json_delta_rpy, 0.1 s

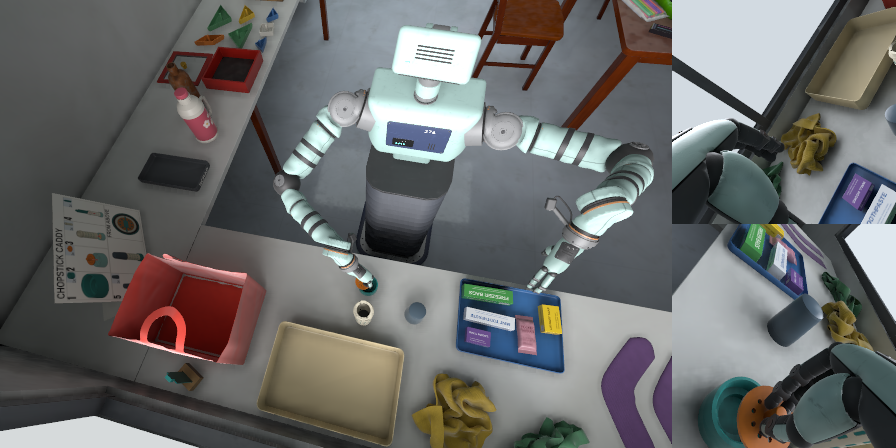R 503 -78 84, 0 -1 -100, 43 90 -1, 6, tips 11 28 105, 19 46 105, 4 48 106. L 465 343 394, 0 0 -100, -96 29 0, 81, tips 13 10 103, 18 -89 104, 3 -90 105. Base. Camera 789 -21 1183, -39 -17 -91, -24 97 -7

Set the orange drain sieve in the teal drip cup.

{"right": {"position": {"x": 0.8, "y": 2.5, "z": -1.5}, "grip": 0.00}}
